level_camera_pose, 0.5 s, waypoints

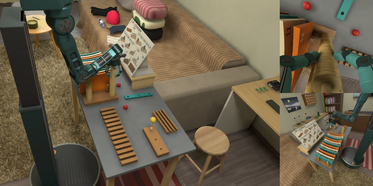R -67 1029 1333, 0 100 -1, 21 -1 -98, 33, tips 0 -25 152, 22 13 152, -21 12 152. Base. Camera 2014, 8 66 75, 99 -11 0
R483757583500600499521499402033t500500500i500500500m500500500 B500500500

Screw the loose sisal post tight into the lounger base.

R483757583500600499473499404038t500497500i503501500m497501500
